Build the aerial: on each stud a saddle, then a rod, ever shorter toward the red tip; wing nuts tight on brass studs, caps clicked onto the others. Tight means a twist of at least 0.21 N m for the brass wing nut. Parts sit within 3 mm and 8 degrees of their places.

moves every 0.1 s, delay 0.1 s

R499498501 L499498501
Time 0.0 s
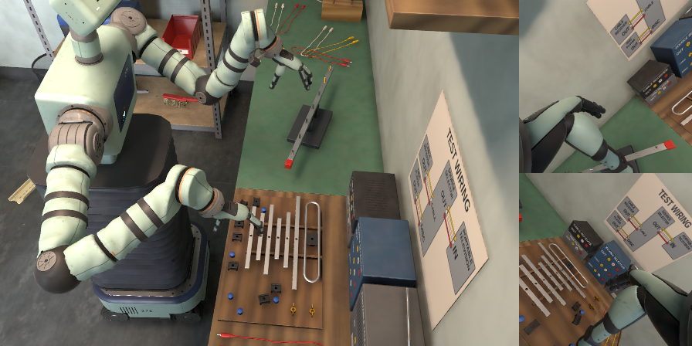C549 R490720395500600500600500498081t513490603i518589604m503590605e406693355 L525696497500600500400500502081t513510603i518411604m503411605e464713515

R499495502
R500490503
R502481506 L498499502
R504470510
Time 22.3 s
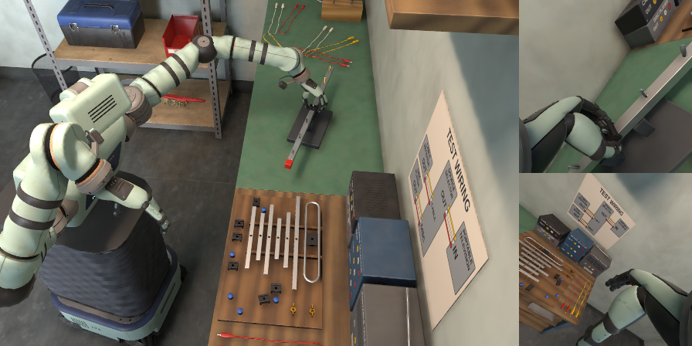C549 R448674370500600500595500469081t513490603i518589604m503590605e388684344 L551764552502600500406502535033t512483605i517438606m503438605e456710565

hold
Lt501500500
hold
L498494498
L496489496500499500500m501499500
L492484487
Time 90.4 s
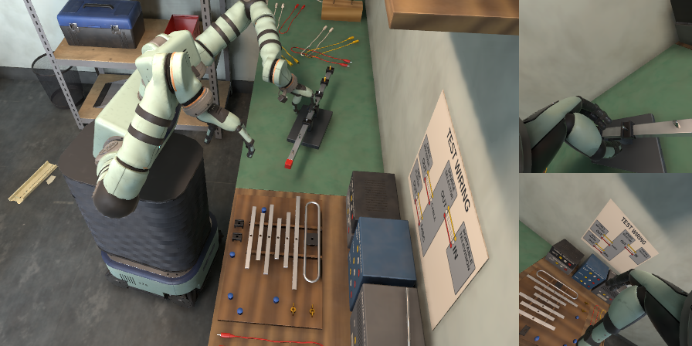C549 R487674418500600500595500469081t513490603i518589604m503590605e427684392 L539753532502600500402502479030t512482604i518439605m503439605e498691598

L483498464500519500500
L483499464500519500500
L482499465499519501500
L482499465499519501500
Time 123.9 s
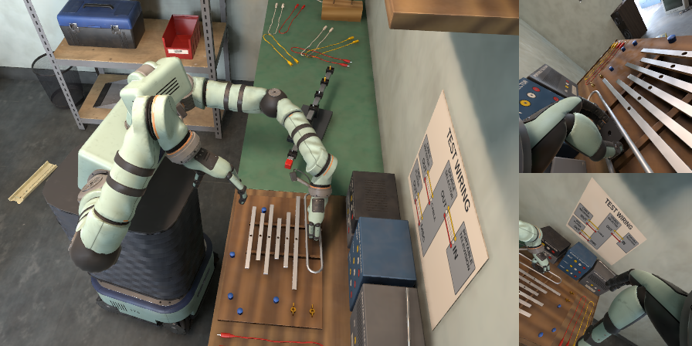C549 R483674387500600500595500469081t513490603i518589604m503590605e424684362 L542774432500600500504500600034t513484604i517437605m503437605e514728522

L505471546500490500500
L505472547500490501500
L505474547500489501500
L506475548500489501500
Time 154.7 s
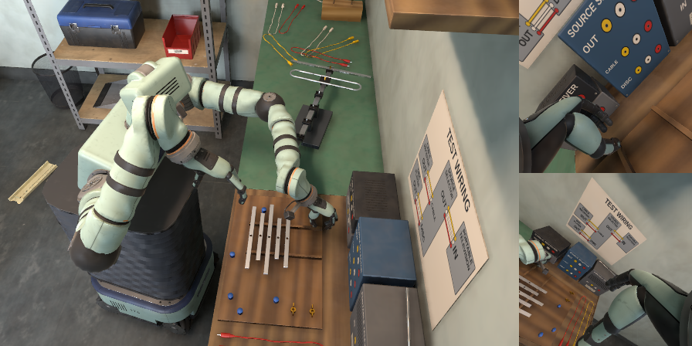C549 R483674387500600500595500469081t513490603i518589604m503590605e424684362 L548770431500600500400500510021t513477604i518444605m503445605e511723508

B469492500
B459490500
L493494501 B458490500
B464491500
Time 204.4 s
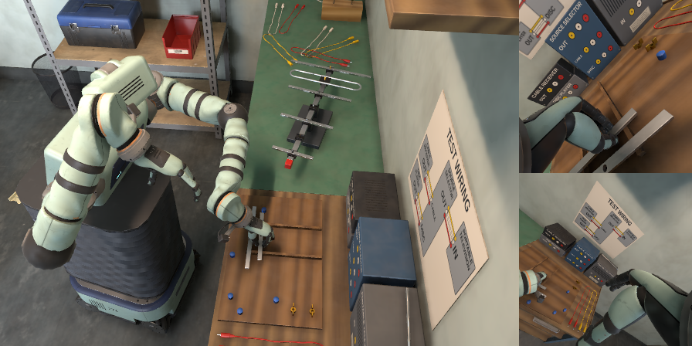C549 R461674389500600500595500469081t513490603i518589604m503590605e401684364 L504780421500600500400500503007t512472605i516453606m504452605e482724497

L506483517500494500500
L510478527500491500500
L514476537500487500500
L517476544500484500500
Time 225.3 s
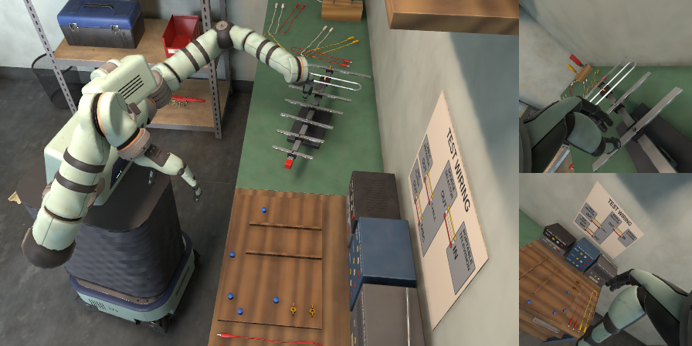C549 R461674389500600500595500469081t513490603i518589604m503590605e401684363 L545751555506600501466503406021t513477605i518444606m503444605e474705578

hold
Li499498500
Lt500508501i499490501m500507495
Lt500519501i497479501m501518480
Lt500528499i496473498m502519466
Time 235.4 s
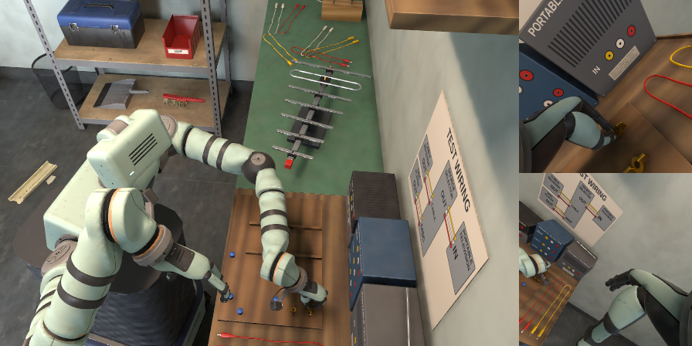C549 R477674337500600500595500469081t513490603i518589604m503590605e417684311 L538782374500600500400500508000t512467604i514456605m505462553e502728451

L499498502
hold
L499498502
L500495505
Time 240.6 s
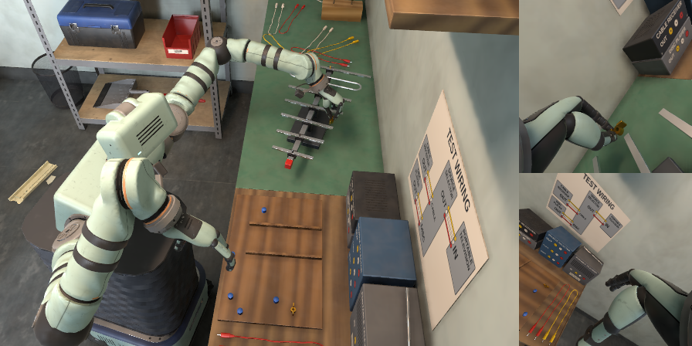C549 R479674354500600500595500469081t513490603i518589604m503590605e419684326 L565752529508600496406509534000t513466604i514456605m505462553e470709561

B488560500
B487564500
B487565501
B487566501
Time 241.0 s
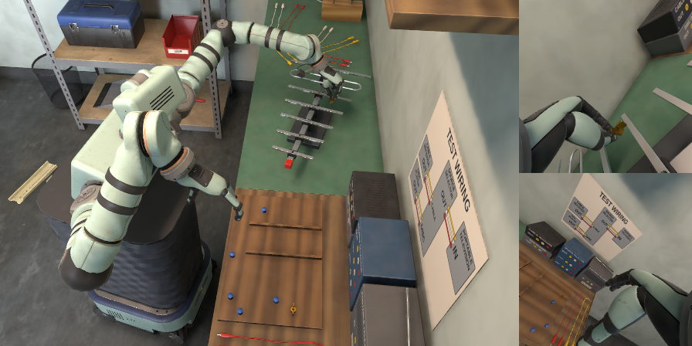C549 R482674381500600500595500469081t513490603i518589604m503590605e422684352 L568752557508600496406509534000t513466604i514456605m505462553e473709587

B486566500
B487563500
B488559500
B489554500
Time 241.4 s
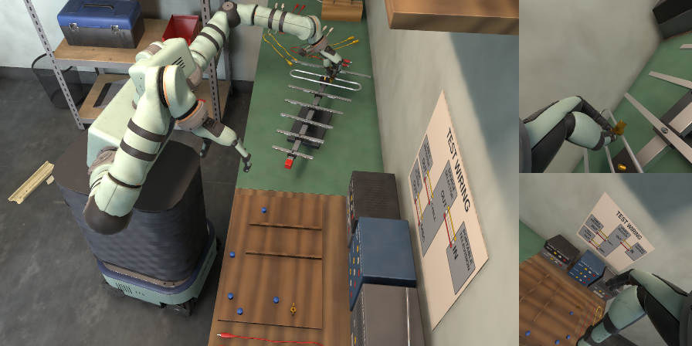C549 R485674411500600500595500469081t513490603i518589604m503590605e425684381 L571752586508600496406509534000t513466604i514456605m505462553e476709616

B490548501
B492541501
B493533500
B495524500
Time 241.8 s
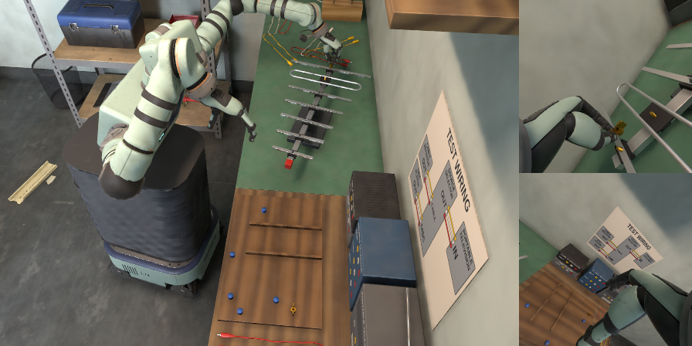C549 R488674432500600500595500469081t513490603i518589604m503590605e428685403 L573752607508600496406509534000t513466604i514456605m505462553e478709638

B497514500
hold
hold
hold
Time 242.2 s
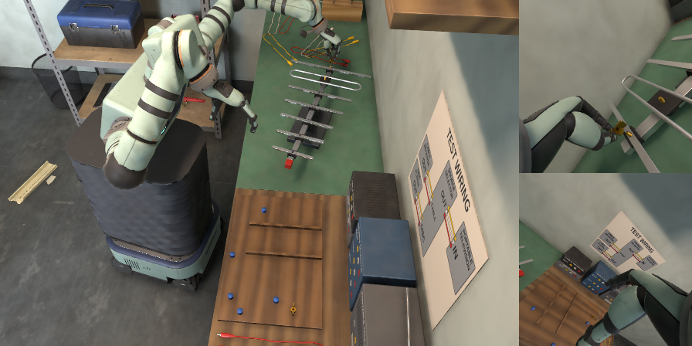C549 R488674436500600500595500469081t513490603i518589604m503590605e428685410 L574752612508600496406509534000t513466604i514456605m505462553e479709645

hold
hold
L499501501
L498504499501500500500
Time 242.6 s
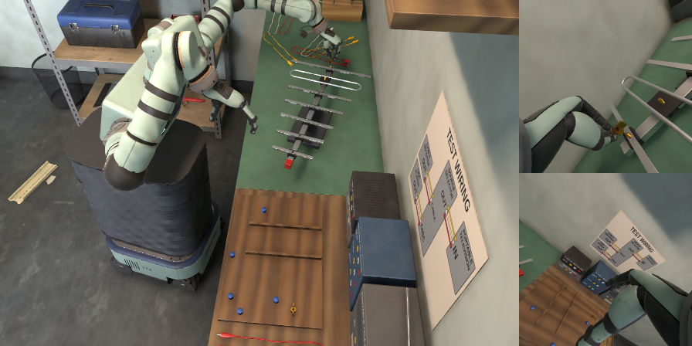C549 R488674436500600500595500469081t513490603i518589604m503590605e429684410 L574752612508600496406509534000t513466604i514456605m505462553e479709645

L498505498
L499504498501500499500
hold
L498499500
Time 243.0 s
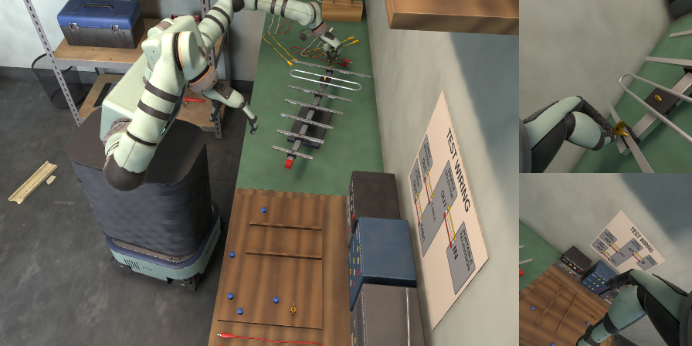C549 R488674436500600500595500469081t513490603i518589604m503590605e429684410 L574755611509600497406509534000t513466604i514456605m505462553e479709645

hold
R498499499
hold
hold
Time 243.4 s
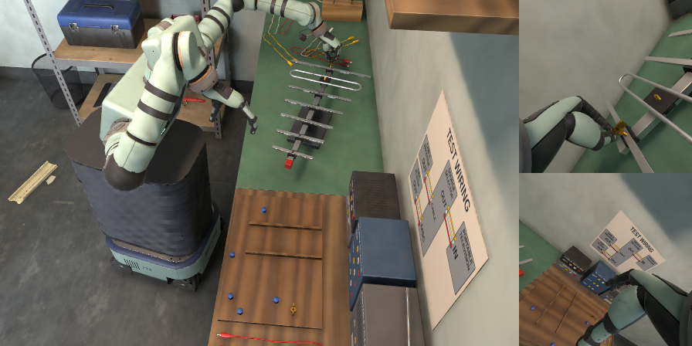C549 R488674436500600500595500469081t513490603i518589604m503590605e428685410 L574755611509600497406509534000t513466604i514456605m505462553e478709645

L499498500
L499498501
hold
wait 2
L499499499502499500500
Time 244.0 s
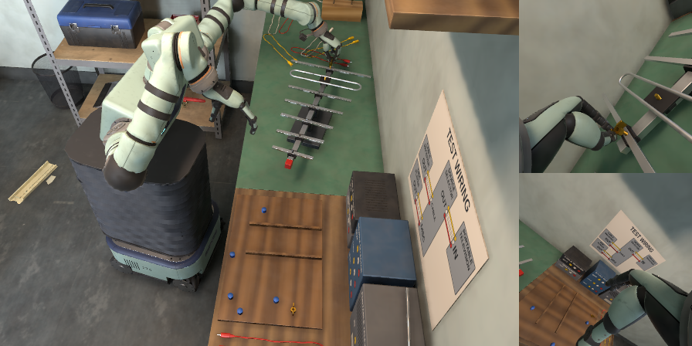C549 R488674436500600500595500469081t513490603i518589604m503590605e428685410 L574755611509600497406509534000t513466604i514456605m505462553e478709645

L499499498503499499500
L499499498
L498499500501500500500
L498500500
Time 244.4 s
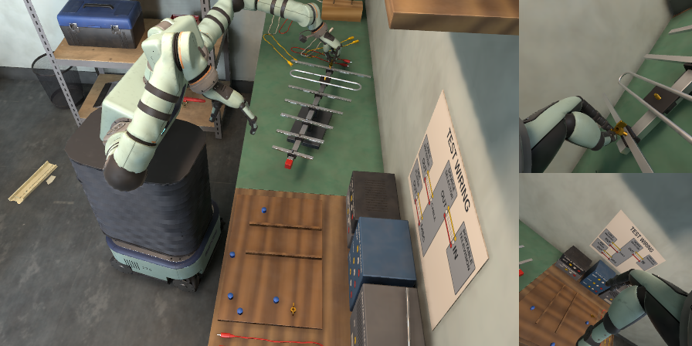C549 R488674436500600500595500469081t513490603i518589604m503590605e428685410 L574755611509600500406509533000t513466604i514456605m505462553e479709645

L499501500
L499502500
L499501500
hold
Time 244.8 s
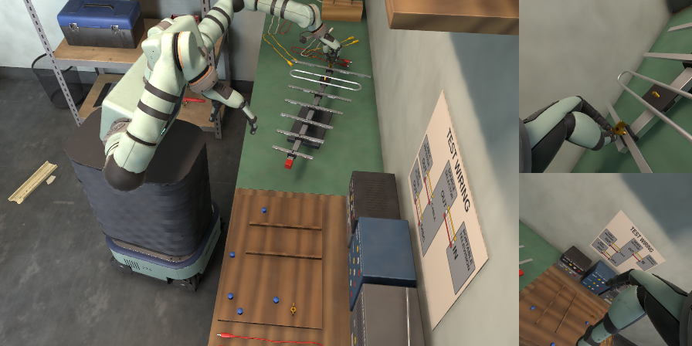C549 R488674436500600500595500469081t513490603i518589604m503590605e428685410 L574756611509600500406508534000t513466604i514456605m505462553e479709645

hold
L499500499t503488495i503513494
L499501500t502487495i502514494m500500501
Lt500496499i498505498m500500501
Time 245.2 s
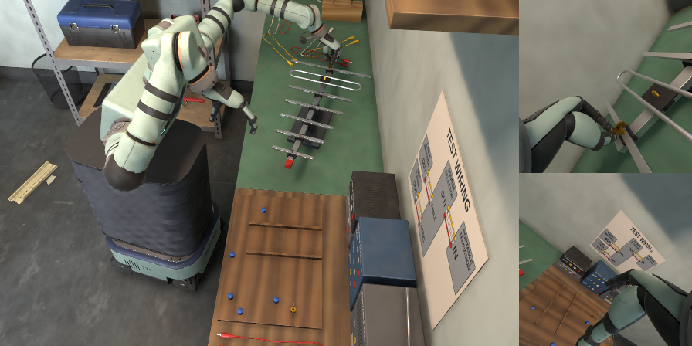C549 R488674436500600500595500469081t513490603i518589604m503590605e428685410 L574757611509600500406509533000t513465603i520456606m505462553e479710645

Lt500503501i492499500m500500499
Lt501504501i492497500m500500499
L498498501t501504500i497499499
Lt501504500i499499499
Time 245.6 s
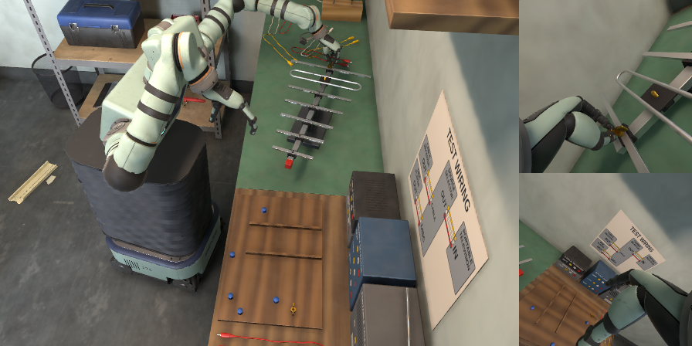C549 R488674436500600500595500469081t513490603i518589604m503590605e428685410 L574757611509600500406508534000t512467604i515452606m505462552e479709645

Lt500507500i498496499m500500502
Lt500512501i498489499m500500503
Lt500509501i498488499m500502505
Li499492500m500500504
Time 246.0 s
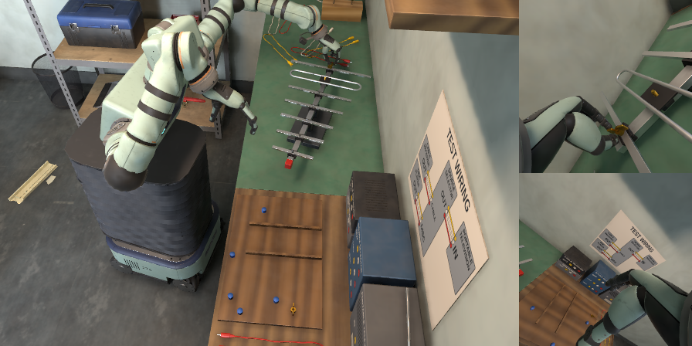C549 R488674436500600500595500469081t513490603i518589604m503590605e428685410 L574757611509600500406508534007t513474604i513447605m505462554e479709645

Lt500502500i500499500m500500502
Li501502501m500500502
Lt500501500m500500502
hold
L498497499m500500502
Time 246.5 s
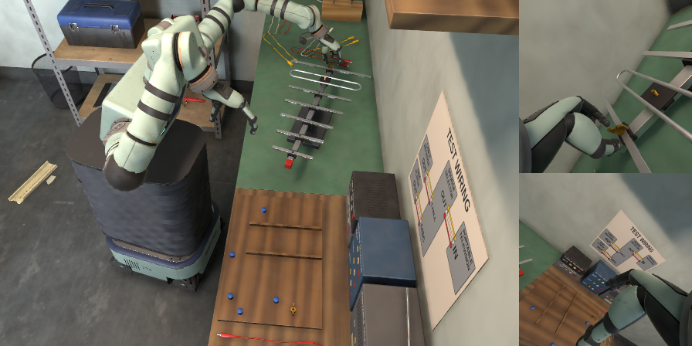C549 R488674436500600500595500469081t513490603i518589604m503590605e428685410 L574757611509600500406508534015t513479604i513441606m505463559e479709645

L496497498500500502500m500500502
L494498496500500505500m500500502
L494498495500500506500m500500502
L494498494500500506500
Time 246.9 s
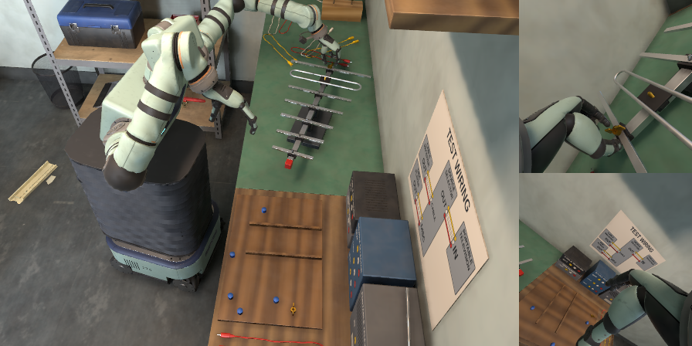C549 R488674436500600500595500469081t513490603i518589604m503590605e428685410 L572757610504600500406504534015t513480604i513441606m505463561e479710645

L493498492
L492498491
L489498492500497500500
L487498495499495500500
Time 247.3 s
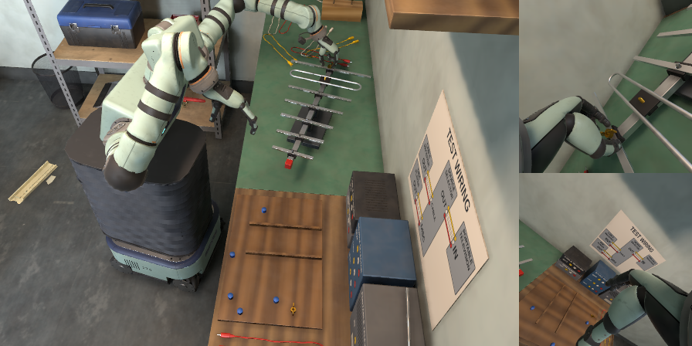C549 R488674436500600500595500469081t513490603i518589604m503590605e428685410 L569757607500600501406500533015t513480604i513441606m505463562e480710645

L486498500499495500500
L487499504500494500500
L490499508500494500500
L493498511500494500500
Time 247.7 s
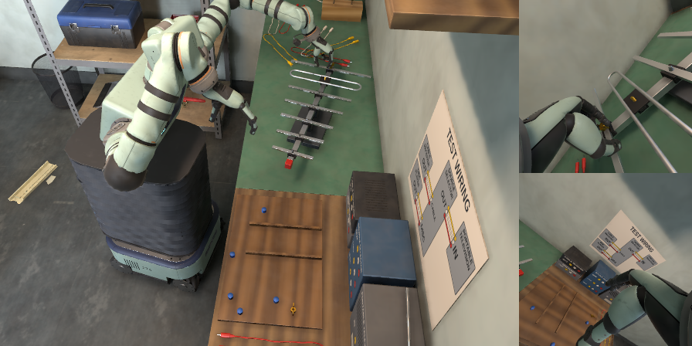C549 R488674436500600500595500469081t513490603i518589604m503590605e428685410 L564757607500600500403500524016t513480604i513439606m505463562e475707646

L498498512500494500500i499503499
L502499512500494500500
L506499510500494500500
L510499507500494500500
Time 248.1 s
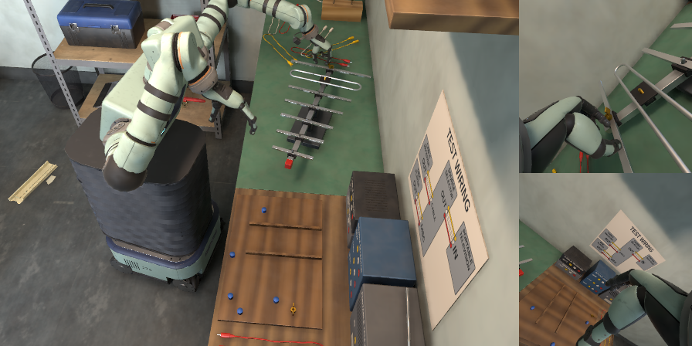C549 R488674436500600500595500469081t513490603i518589604m503590605e428685410 L564757612500600500401500516014t513480605i513443605m505463562e473706647

L512499502500494500500
L512499497500494500500
L510499492501494500500i499496501
L507499490501495500500i499495501
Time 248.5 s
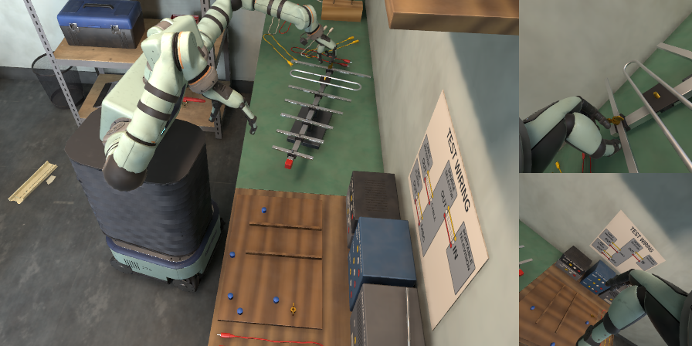C549 R488674436500600500595500469081t513490603i518589604m503590605e428685410 L569757612500600500400500507013t513480605i513446604m505463562e477708645

L503499492500497500500i499494501
hold
L499498498i500496500
hold
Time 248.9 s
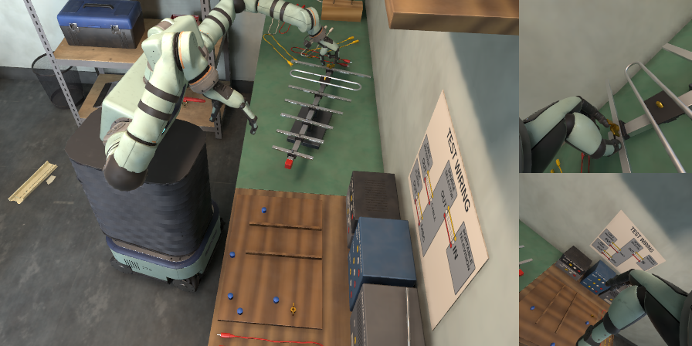C549 R488674436500600500595500469081t513490603i518589604m503590605e428685410 L571757610500600500400500502015t513480605i512441605m505463562e480710644

hold
hold
hold
Li501499501
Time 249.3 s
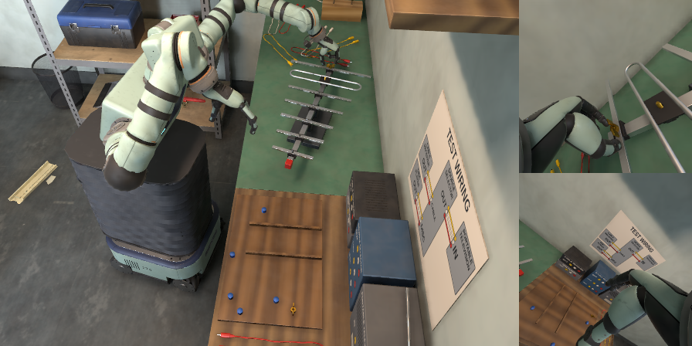C549 R488674436500600500595500469081t513490603i518589604m503590605e428685410 L571757610500600500400500503016t513480605i512440605m505463562e480710644

Li501500501
L499498497
L500498492i501501500
L498498488500499500500i501501500
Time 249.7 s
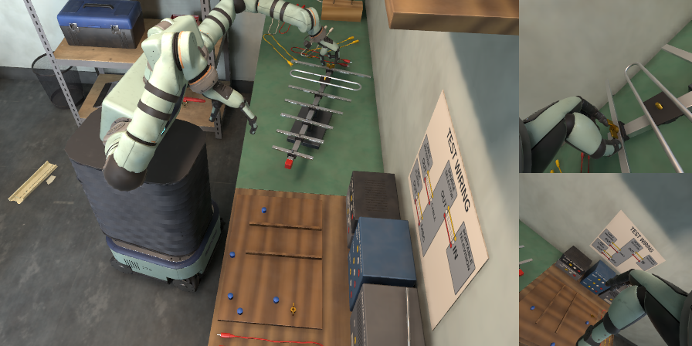C549 R488674436500600500595500469081t513490603i518589604m503590605e428685410 L571757609500600500400500503016t513480605i513439606m505463562e481710644

L494498487500497500500i500502499
L490498489500495500500
L487498493500494499500i500503499
L486498497500494499500i501504499
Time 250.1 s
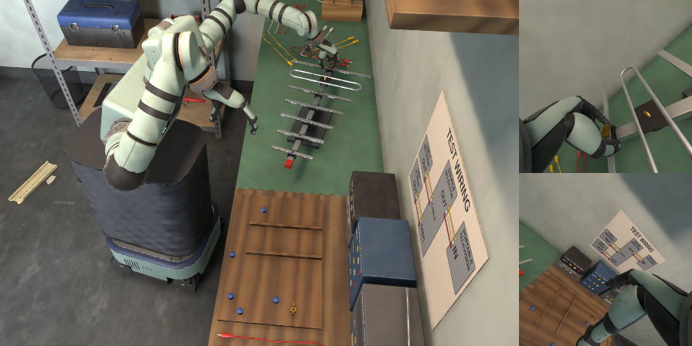C549 R488674436500600500595500469081t513490603i518589604m503590605e428685410 L568757605500600500400500497017t513480605i512438606m505463562e481710644

L486498502500494500500i501505499
L488498506500494501500i501506500
L491498510500494501500i500506500
L496499512500494500500
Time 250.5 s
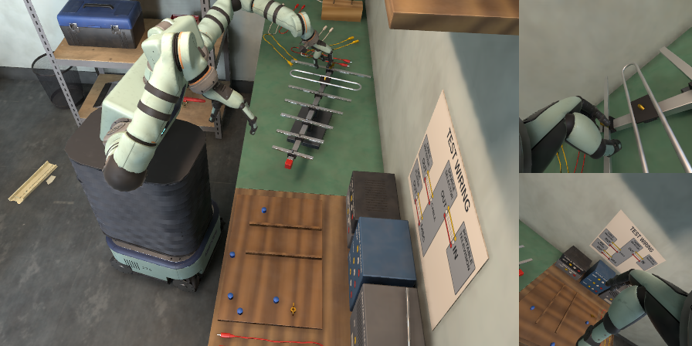C549 R488674436500600500595500469081t513490603i518589604m503590605e428685410 L564757606500600500401500488015t513480605i514441605m505463562e478708645

L501499512500494500500
L505499511500494500500
L508499508500494500500i499499500
L511499504500494500500i499497500
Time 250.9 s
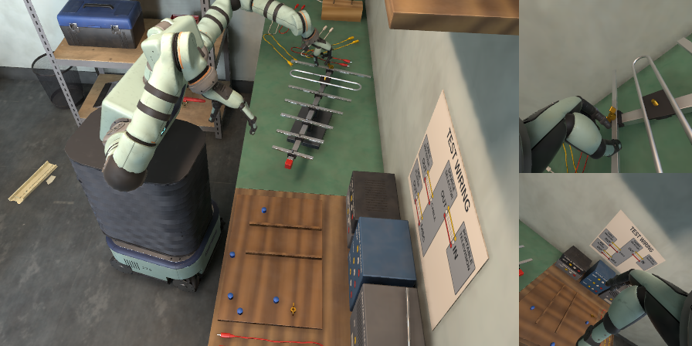C549 R488674436500600500595500469081t513490603i518589604m503590605e428685410 L565757611500600500402500479013t513480605i514446605m505463562e477708645

L513499500500494500500i499496500
L512499495500494500500i499494501
L510499491500494500500i499492501
L507499488501494500500i499492501
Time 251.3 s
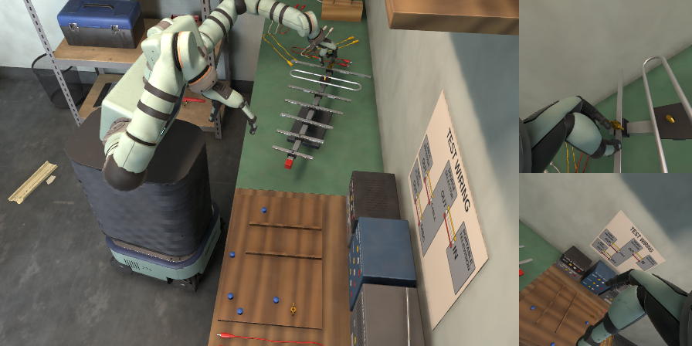C549 R488674436500600500595500469081t513490603i518589604m503590605e428685410 L570757610500600500405500470013t513480605i513446605m505463562e483711643

L502499485501494499500i499493501
L498498484500494499500
L493498486500494500500
L489498489500495500500i501502500
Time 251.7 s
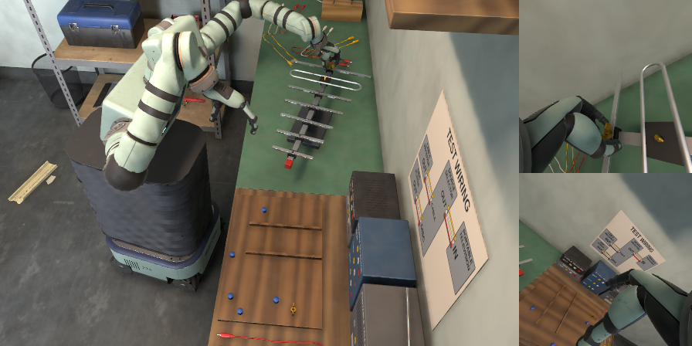C549 R488674436500600500595500469081t513490603i518589604m503590605e428685410 L571757605500600500408500460018t513480605i511436606m505463562e488713640

L487498493500495500500i501504500
L486498497500494500500i501507499
L487498502500494500500i501508499
L489498506500494500500i501509499
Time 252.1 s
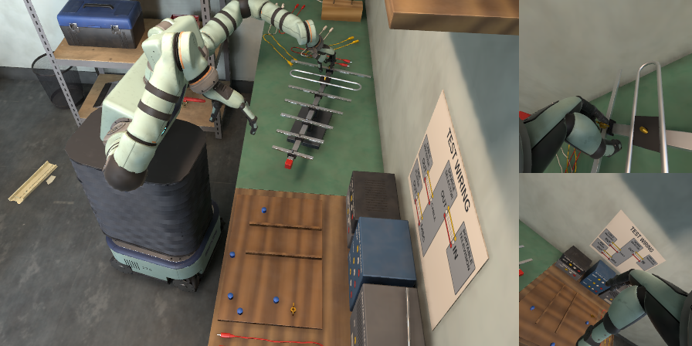C549 R488674436500600500595500469081t513490603i518589604m503590605e428685410 L566757602500600500412501453018t513480605i512436606m505463562e488713640

L492498510500494500500i501508499
L496499512500494500500
L501499512500494500500
L506499511500494500500i499500500
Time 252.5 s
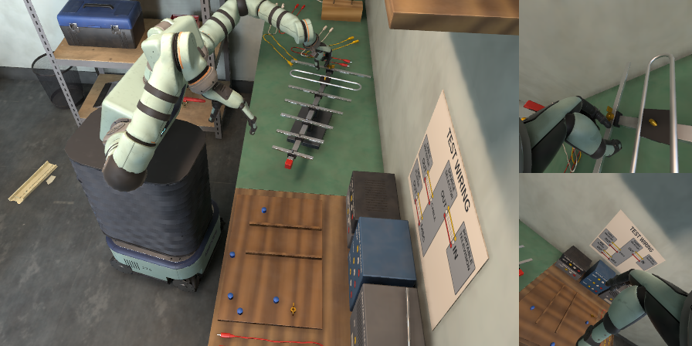C549 R488674436500600500595500469081t513490603i518589604m503590605e428685410 L564757607501600500416501445013t513480605i514446604m505463562e485711642

L510499508500494500500i499497500
L512499504500494500500i498495501
L513499499500494500500i498493501e515503489
L512499495500494500500i498492502e517505488
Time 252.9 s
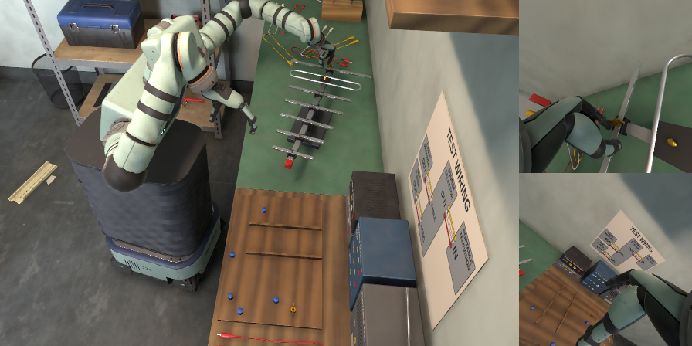C549 R488674436500600500595500469081t513490603i518589604m503590605e428685410 L568757609500600500422500438012t513480605i513448604m505463562e488713640

L510499490500494500500i499492501e517507487
L507500487500494500500e516506487
L502499485500494499500i500497500
L497498485500494499500
